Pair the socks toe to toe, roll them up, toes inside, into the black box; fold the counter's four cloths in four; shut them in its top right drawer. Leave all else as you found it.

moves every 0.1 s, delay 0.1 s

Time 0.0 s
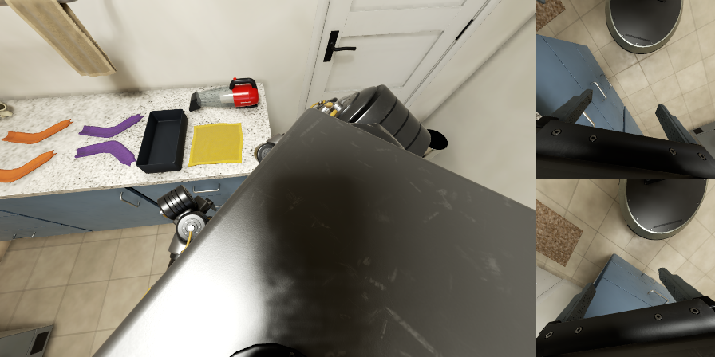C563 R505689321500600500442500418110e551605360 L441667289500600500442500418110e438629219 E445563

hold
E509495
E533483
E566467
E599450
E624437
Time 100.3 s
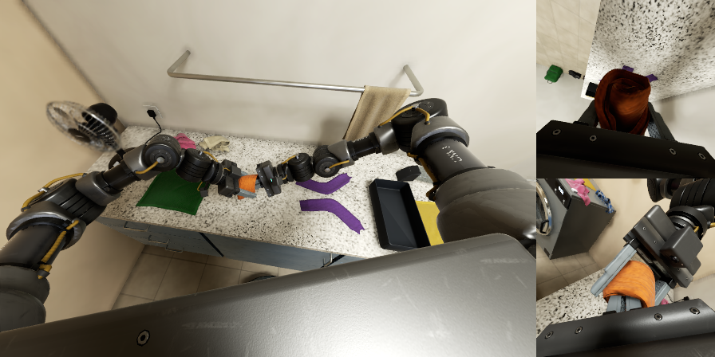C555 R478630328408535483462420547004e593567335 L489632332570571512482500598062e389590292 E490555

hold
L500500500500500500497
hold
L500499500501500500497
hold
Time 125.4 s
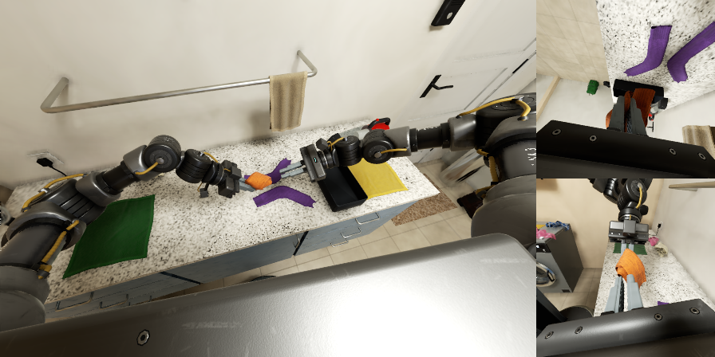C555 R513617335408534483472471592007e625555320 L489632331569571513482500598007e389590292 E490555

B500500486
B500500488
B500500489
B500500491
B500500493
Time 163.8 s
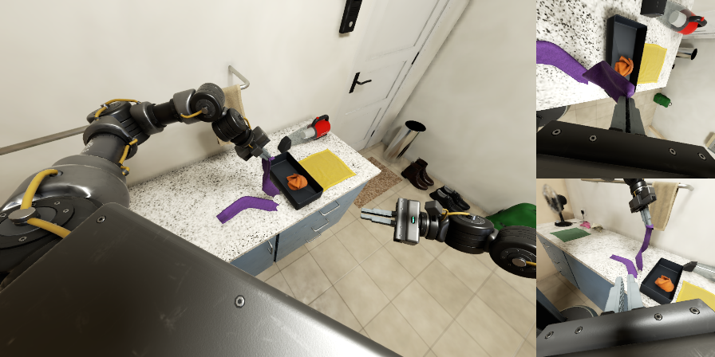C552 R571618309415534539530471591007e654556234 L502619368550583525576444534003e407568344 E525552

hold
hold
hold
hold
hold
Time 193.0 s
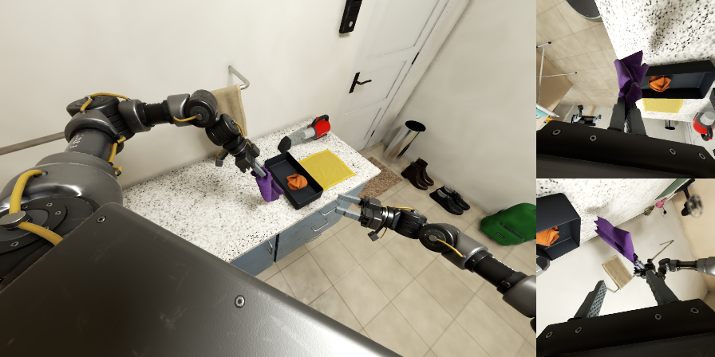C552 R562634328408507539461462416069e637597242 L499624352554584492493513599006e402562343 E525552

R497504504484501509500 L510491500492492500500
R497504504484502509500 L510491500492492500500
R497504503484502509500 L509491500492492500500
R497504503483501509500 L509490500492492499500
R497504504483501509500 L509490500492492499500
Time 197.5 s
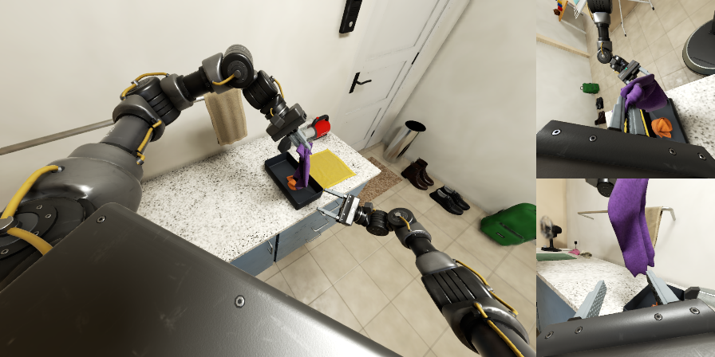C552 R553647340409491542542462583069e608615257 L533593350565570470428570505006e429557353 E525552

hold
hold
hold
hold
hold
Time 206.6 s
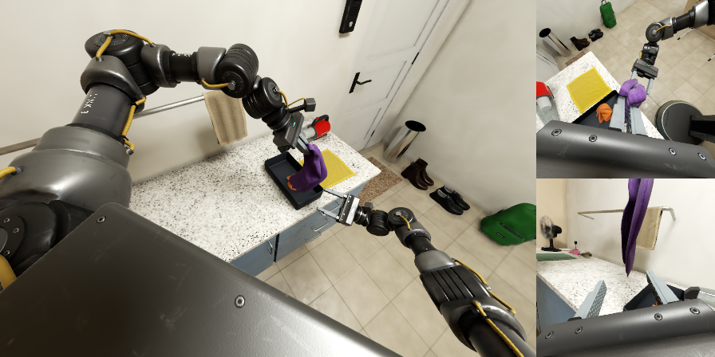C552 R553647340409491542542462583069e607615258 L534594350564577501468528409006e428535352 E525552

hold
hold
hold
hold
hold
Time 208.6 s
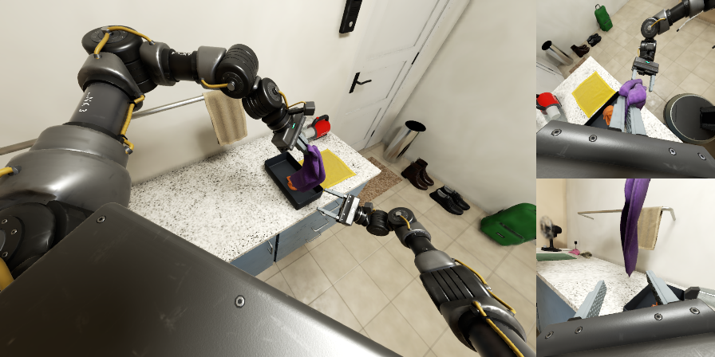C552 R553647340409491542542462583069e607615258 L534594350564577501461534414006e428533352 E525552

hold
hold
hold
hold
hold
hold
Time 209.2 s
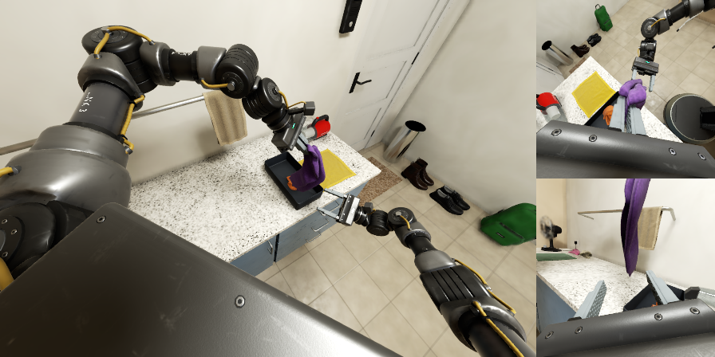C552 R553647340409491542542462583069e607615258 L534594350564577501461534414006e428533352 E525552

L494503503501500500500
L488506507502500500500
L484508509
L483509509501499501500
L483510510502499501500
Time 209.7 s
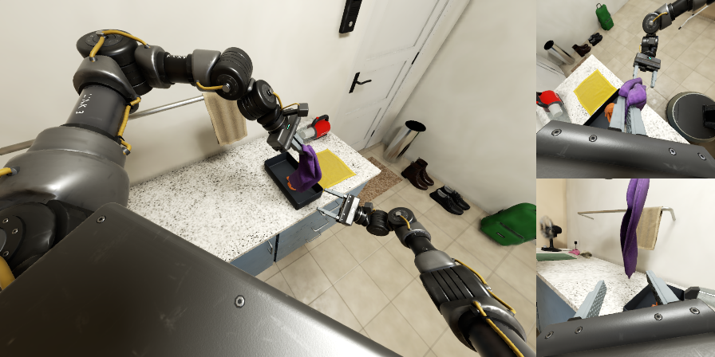C552 R553647340409491542542462583069e607615258 L530596352564577503462535415006e424535351 E525552

L484510510502500501500
L482510511502500501500
L480511512502499501500
L478512513502499501500
L478512514502499501500
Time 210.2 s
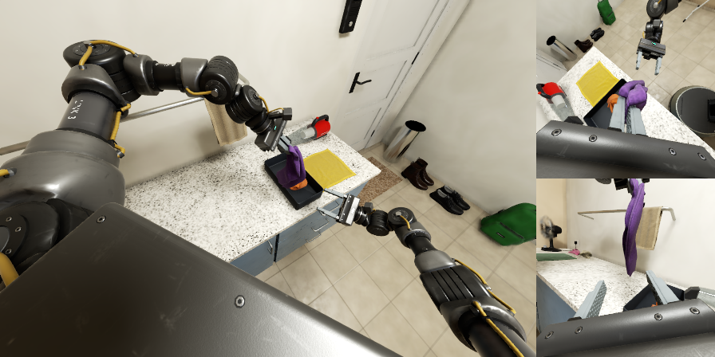C552 R553647340409491542542462583069e607615258 L520602358563578506462537415006e415539349 E525552

L477512514502499501500
L478513514502500501500
L478515514502500502500
L480516514503499502500
L483519513503499502500
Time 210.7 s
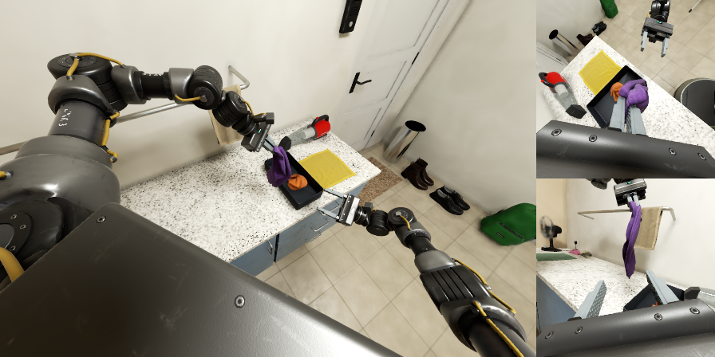C552 R553647340409491542542462583069e607615258 L508609365561579509462539416006e406543346 E525552

L486521512503500503500
L487521513503500504500e500503500
L488521512503499504500
L489519511503499503500
L490518509502500502500
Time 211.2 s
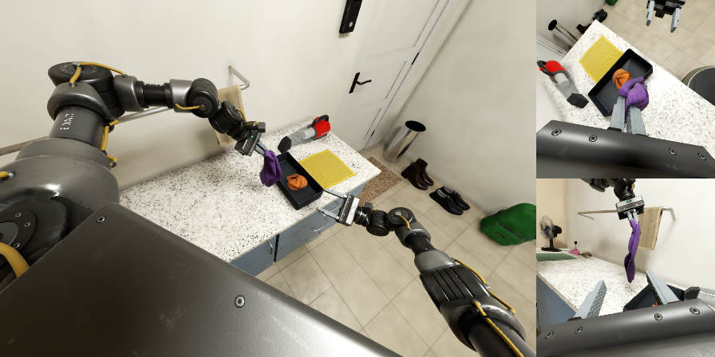C552 R553647340409491542542462583069e607615258 L500620372556582514461541418006e404546345 E525552

L492517508501500502500
L494518505501500502500
L497518503501500502500
L499517500
L497513497500500501500
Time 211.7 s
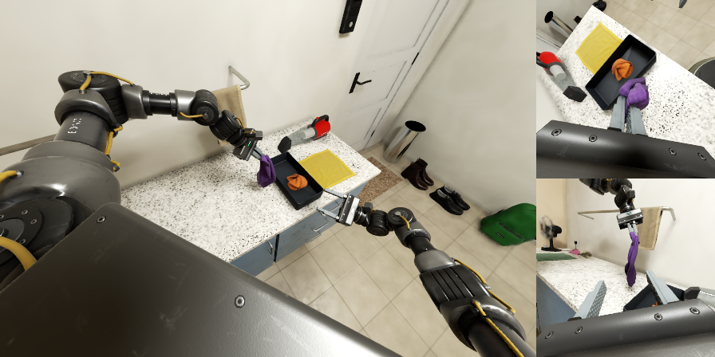C552 R553647340409491542542462583069e607615258 L497630376553583516459541418006e405551345 E525552

L494509494500500501500
L492507492500500501500
L491506492
L491507492500500501500
L492508492
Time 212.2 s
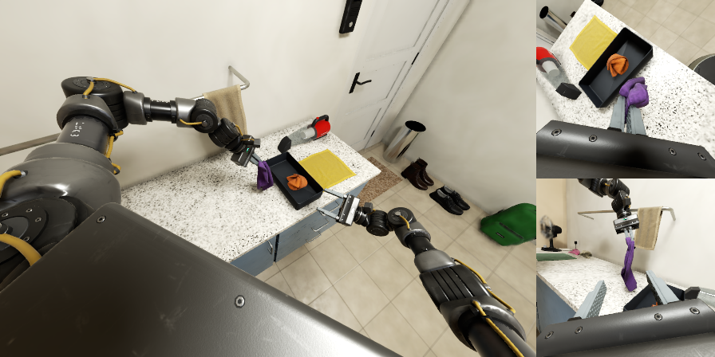C552 R553647340409491542542462583069e607615259 L494635373551584516459540418006e403553344 E525552

L493509492500501502500
L492510492500501503500
L492510492500501503500
L491510491501501502500
L491510491501501502500
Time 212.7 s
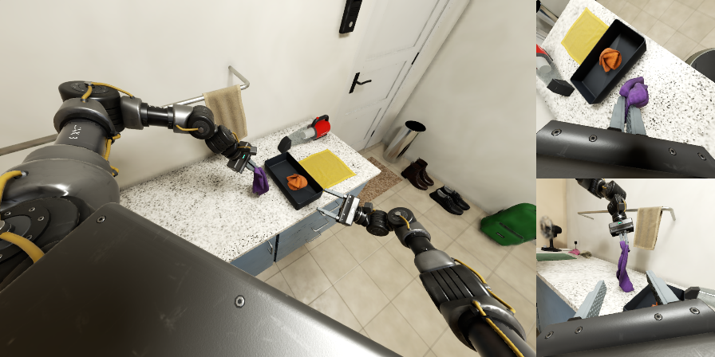C552 R553647340409491542542462583069e607614258 L489640369548586515457539419006e401555343 E525552

L491511491501501503500
L491512491501501503500
L491512491501501503500
L490512490501501503500
L490513489501501503500
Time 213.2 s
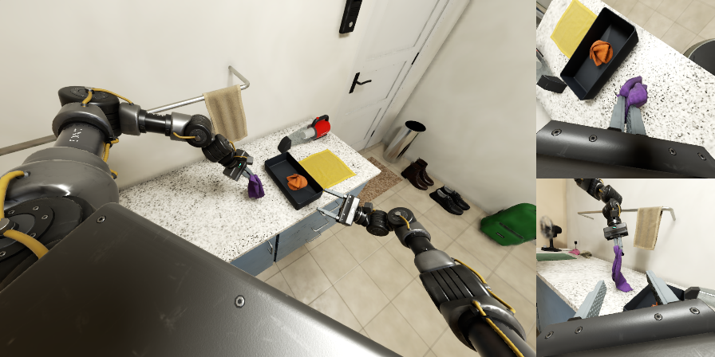C552 R553647340409491542542462583069e607614258 L485646364544588516454538420006e399557342 E525552

L490513489500501503500
L490513490500501503500e499503499
L489514489500502504500e498503499
L489514489501502503500e498504498
L489515489500502503500
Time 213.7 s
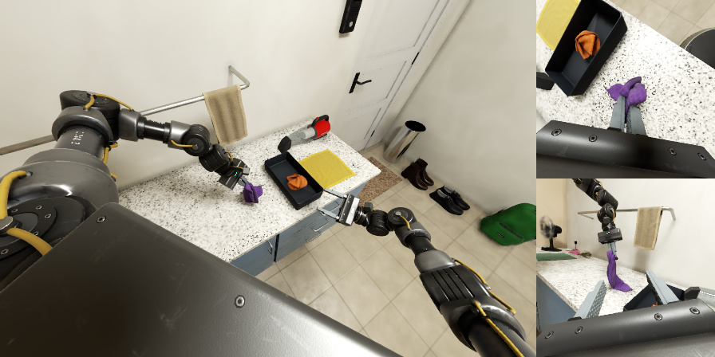C552 R553647340409491542542462583069e607615258 L479653359539591516450536421006e398559341 E525552

L489515489500502503500
L489515489500501503500
L489515489500501503500
L489515489500502504500
L489514489500502504500
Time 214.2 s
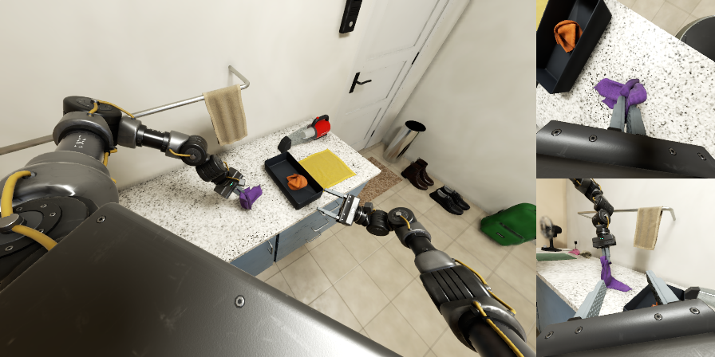C552 R553647340409491542542462583069e607615258 L473661353535593515446533422006e396563339 E525552

L489514489500502503500
L489514489500502503500
L489514489501501503500
L489514490501501503500
L490514490500502503500
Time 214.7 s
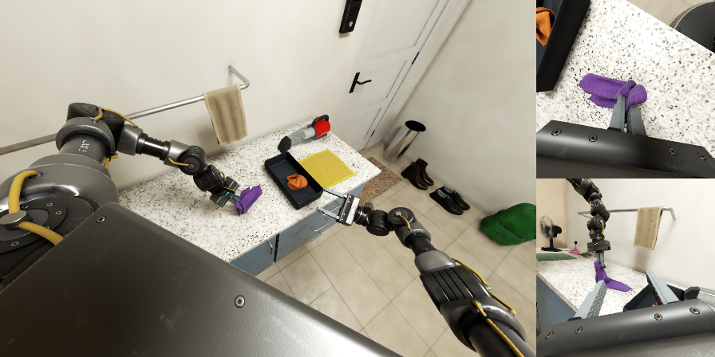C552 R553647340409491542542462583069e607615258 L467669347530594514442530424006e395566338 E525552

L490514490499502503500
L491514490499501504500
L491514491499501504500
L491513492499502504500
L491512491499502503500
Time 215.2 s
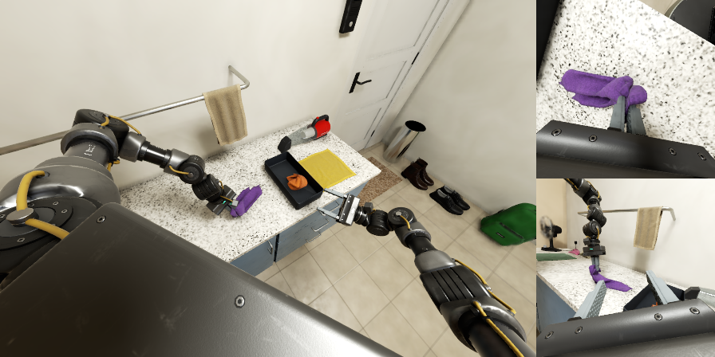C552 R553647340409491542542462583069e607615258 L462676342524596513438525425006e396570338 E525552

L492511491499501503500
L492511492499501503500
L492511493499501503500
L492511493499501503500e505503502
L493511493499502503500
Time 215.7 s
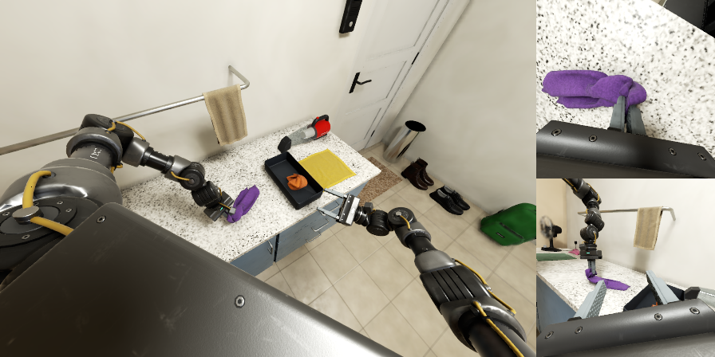C552 R553647340409491542542462583069e607615258 L458683338519598510435520426006e397573337 E525552

L493510493499502503500
L493510493499501503500
L493509493499501503500
L493509494
L494509494499501502500
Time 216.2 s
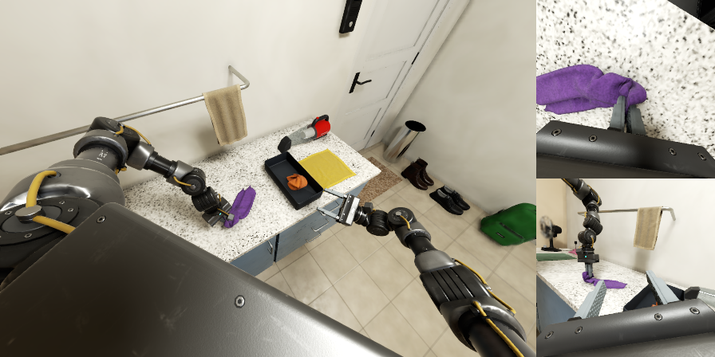C552 R553647340409491542542462583069e607615258 L454688334514599508433515428006e399576338 E525552

hold
L499502498
hold
hold
hold
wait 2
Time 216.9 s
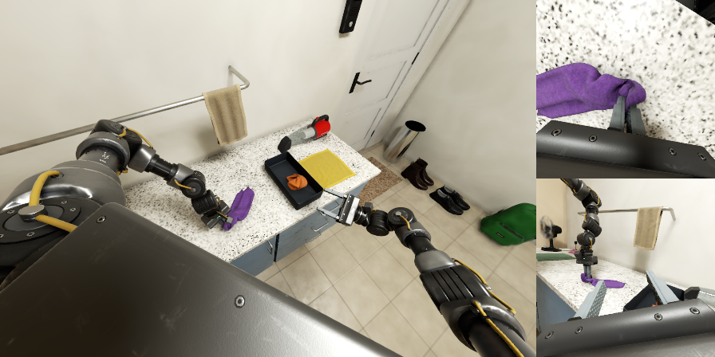C552 R553647340409491542542462583069e607615258 L452691333512599507432514428006e399577337 E525552

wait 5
L496500498500502501500
L492500496501503501500
L489501495501504500500
L487501494500504500500
L486501494500505501500
L486502494500506502500
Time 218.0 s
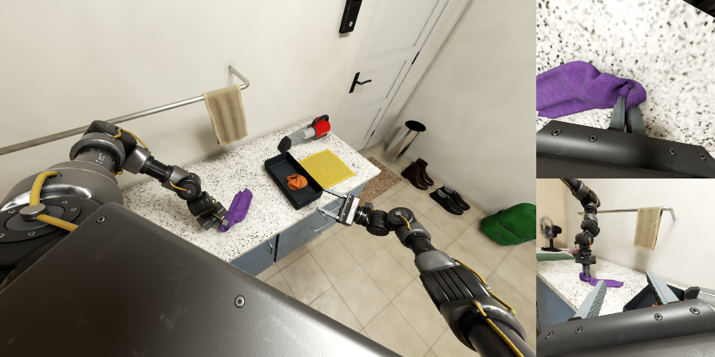C552 R553647340409491542542462583069e607615258 L448691331512599507428514432006e396576335 E525552

L486503495499506503500
L486503495498506503500
L487503495498506504500
L489503496499506504500e505498504
L494502498
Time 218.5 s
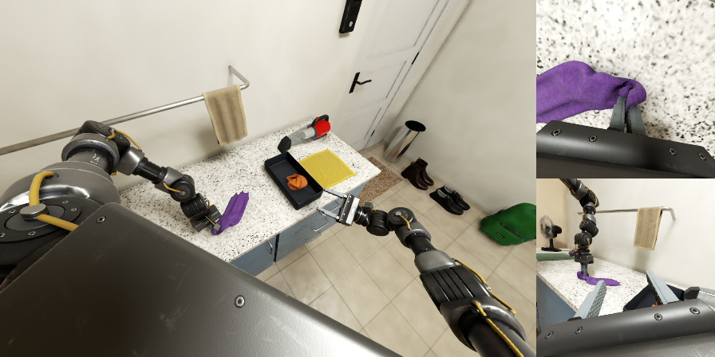C552 R553647340409491542542462583069e607615258 L441692328508600504421509440006e393576334 E525552

hold
hold
hold
L496502498499500501540e503498503
L493502496499501501540e504496504
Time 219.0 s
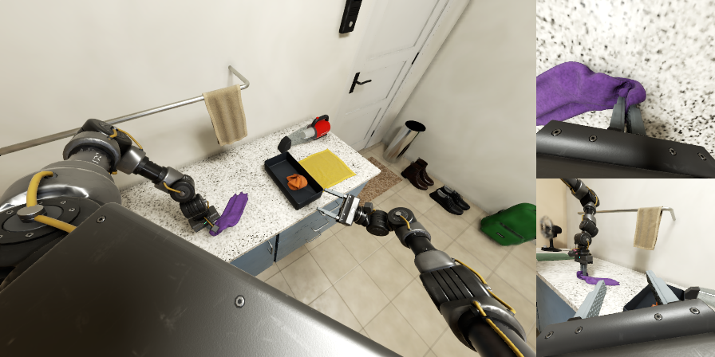C552 R553647340409491542542462583069e607615258 L439692327506600504419507442006e394575335 E525552

L492502496500501501540e503495504
L493501496500501501537e503495504
L493500496e505494505
L494500496e505494505
hold
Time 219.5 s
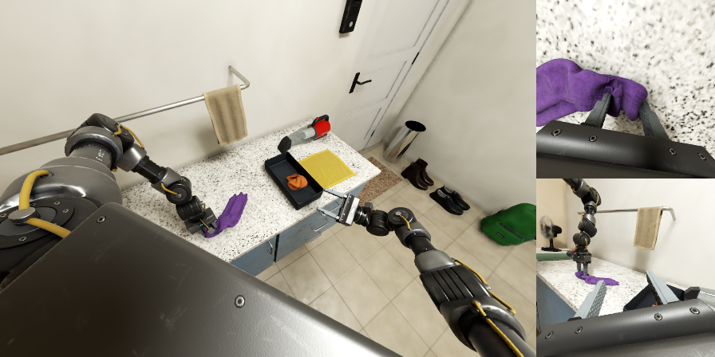C552 R554647340409491542542462583069e607615258 L435693325505600503418506443050e396573337 E525552

hold
L499500500
hold
L500499500
L500493500
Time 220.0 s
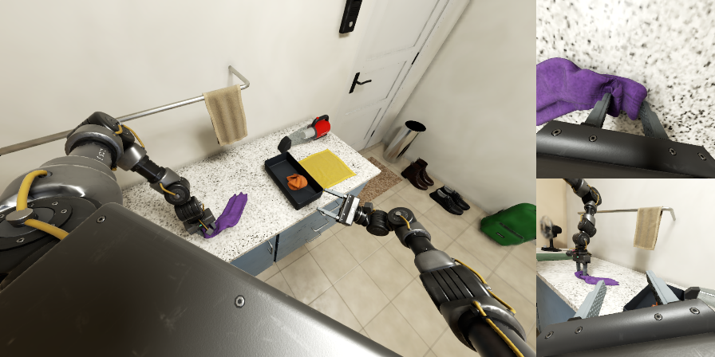C552 R553647340409491542542462583069e607615258 L435693325505600503418506443050e397572337 E525552

L500486500e489493495
L500481500e483492491
L500479500e482493489
L500477504500498499500e480490488
L501476509501495497500e478490485
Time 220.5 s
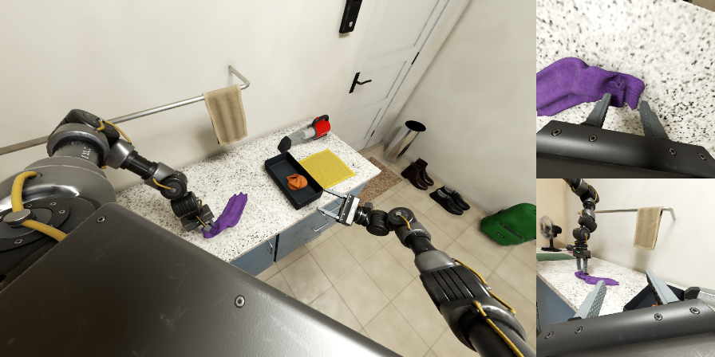C552 R553647340409491541542462583069e607615258 L435684325505600503418506443050e391568334 E525552

L501477512501492496500e478490484
L500478513501491495500e479489484
L500479513502492495500e482488486
L501480512502493496500e485490488
L501482512501494497500
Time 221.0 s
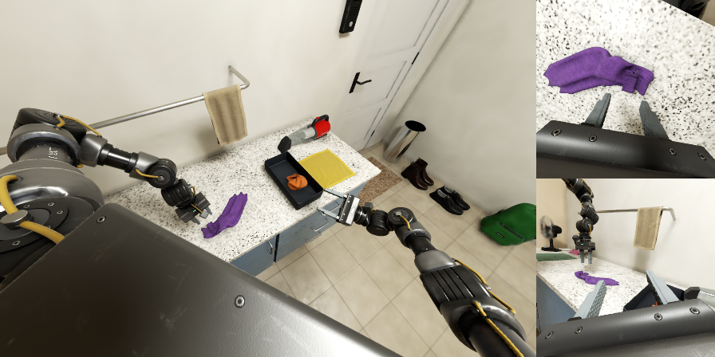C552 R553647340409491541542462583069e607615258 L435672331512599507427514433050e380562326 E525552

L500485510501494497500
L500491506
hold
hold
hold
L501502499499496500522
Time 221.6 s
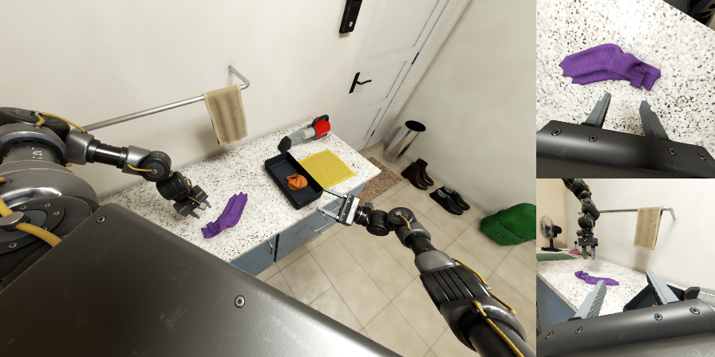C552 R553647340409491542542462583069e607615258 L435667335515598509432517428050e376559323 E525552

L502503498499491499500
L502504498499489499500
L501504499499489500500
L501504499498489500500
L501504498498489500500
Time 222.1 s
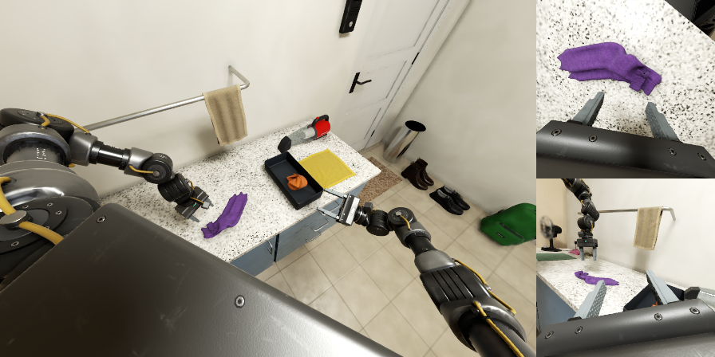C552 R553647340409491542542462583069e607615258 L436669334514599510443516419072e377561324 E525552

L501504498498488499500
L502505498498487499500
L502505498498486500500
L502505497498486500500
L501505497498485500500
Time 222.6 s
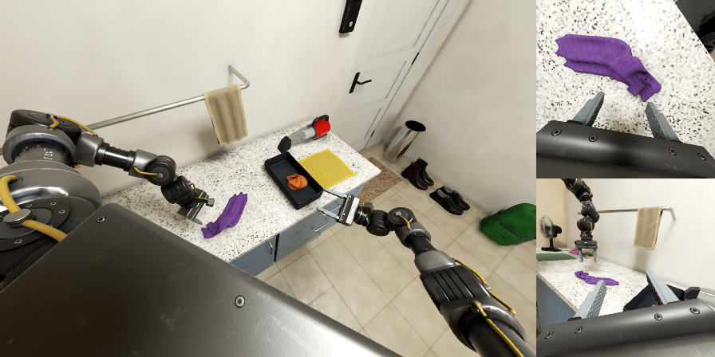C552 R554647340409491542542462583069e607615258 L436671333513599509464513408072e379562325 E525552

L502505497498485499500
L502506497498484499500e506502505
L502506497498484499500
L502506498498483500500
L501506498497484500500
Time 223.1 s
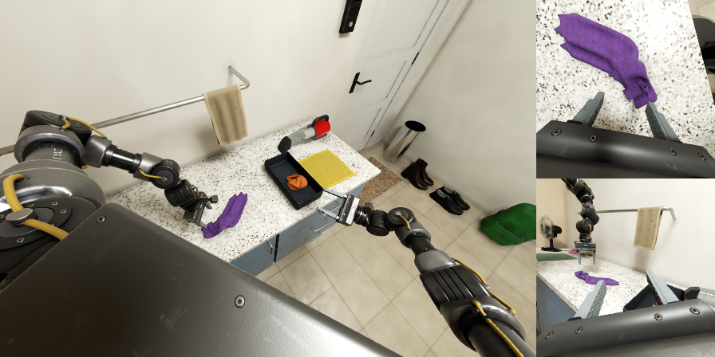C552 R553647340409491542542462583069e607615258 L437675332512599509492510401072e381564327 E525552

L502506498497484499500
L502506497498483499500
L502505497498483500500
L502505497498485500500
L502505498498485499500
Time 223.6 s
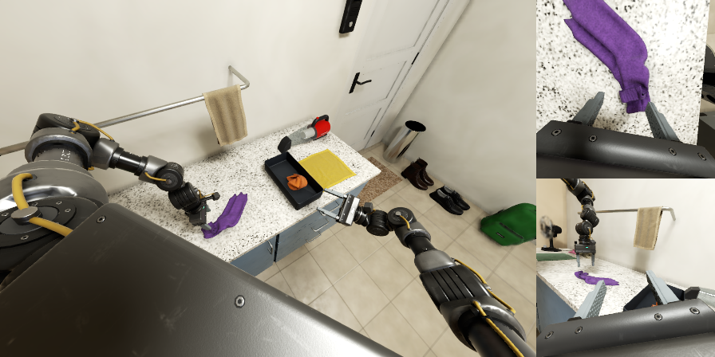C552 R553647340409491542542462583069e607615258 L438678331510599507523505403072e383567329 E525552

L502506498498485499500
L502505497498486500500
L502505497498488500500
L502508498499491499500
L501513499499494499500
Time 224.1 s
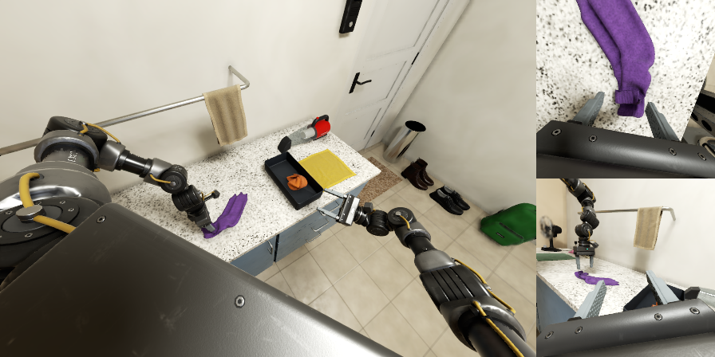C552 R553647340409491542542462583069e607615258 L439681329509599506547501412072e385570330 E525552

L500516499
L501518500500499500500
L501519499e510511504
L501517499
L501510500
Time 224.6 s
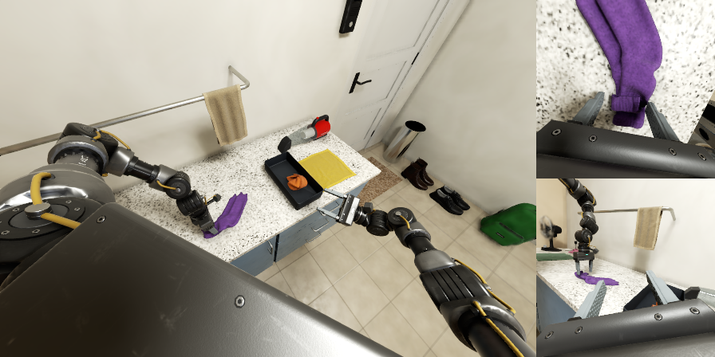C552 R553647340409491542542462583069e607615258 L440689329509599505552500415072e389575331 E525552

hold
hold
hold
hold
hold
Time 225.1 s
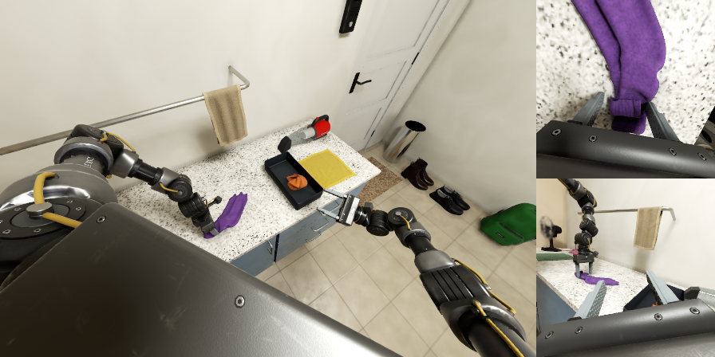C552 R553647340409491542542462583069e607615258 L440692329509599506552500415072e390576331 E525552

hold
L500499500
hold
hold
L500500500
L500500500500500500494
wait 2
L500500500500500500494
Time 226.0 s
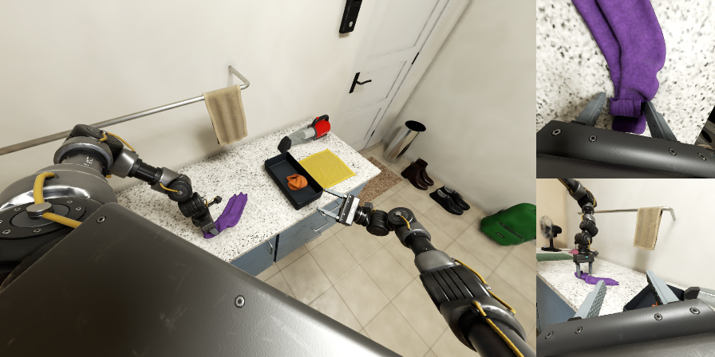C552 R553647340409491542542462583069e607615258 L440692329509599506552500415066e390576331 E525552

hold
L500500500500500500494
hold
L500500500500500500494
hold
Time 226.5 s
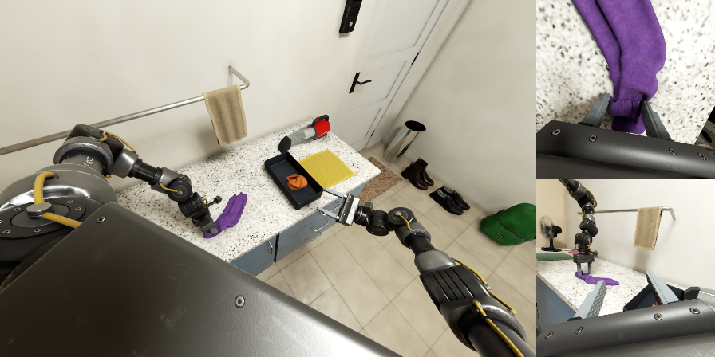C552 R553647340409491542542462583069e607615258 L440692329509599506552500415049e390576331 E525552

L500500500500500500494
hold
L500500500500500500494
hold
L500500500500500500494
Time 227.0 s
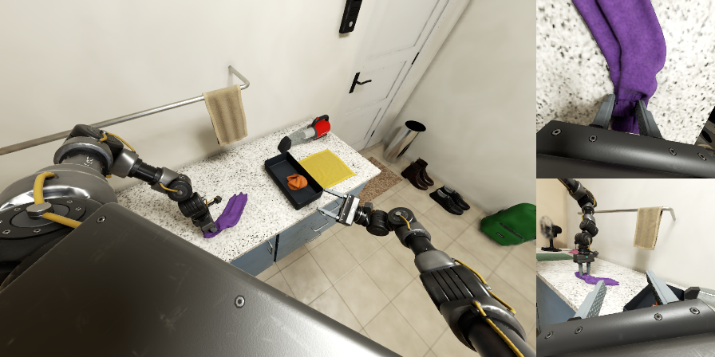C552 R553647340409491542542462583069e607615258 L440692329509599505552500415037e390576331 E525552

hold
L500499500500500500494
hold
L500500500500500500494
hold
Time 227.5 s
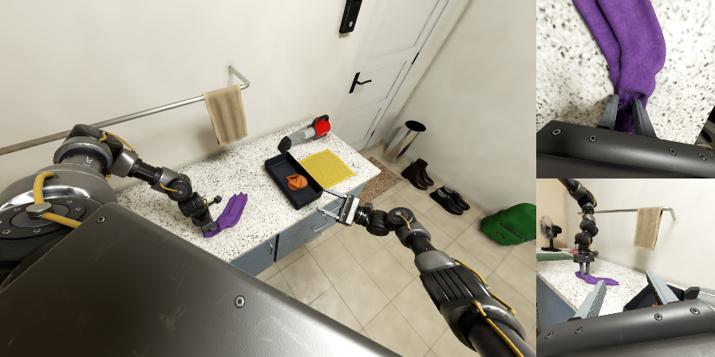C552 R553647340409491542542462583069e607615258 L440692329509599505552500415020e390576331 E525552

L500500499500500500494
hold
L500500500500500500496
hold
L500500500500500500497
